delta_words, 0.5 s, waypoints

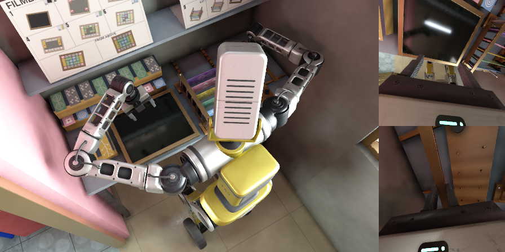R 330 1148 995, 23 96 13, -84 27 -47, 21. L -199 1001 589, 19 98 10, 81 -21 55, 85. Base. Camera 2049, -1 89 46, 100 1 0

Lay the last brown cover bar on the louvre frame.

R left 83 up 36 near 78 tipaway 0 close 21 L right 0 B500500500
